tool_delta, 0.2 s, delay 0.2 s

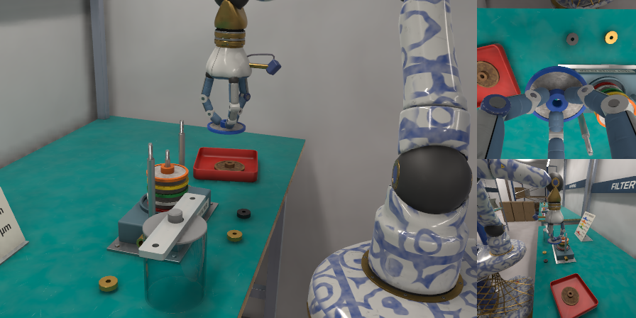R -11 277 926, 0 100 0, -69 1 -72, 21, tips 0 -18 146, 16 10 146, -17 9 146. Base. Camera 475, 2 36 93, 100 -5 0

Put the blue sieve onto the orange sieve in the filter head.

R491622467500500500485t500507497i491494496m510495495 B500500500
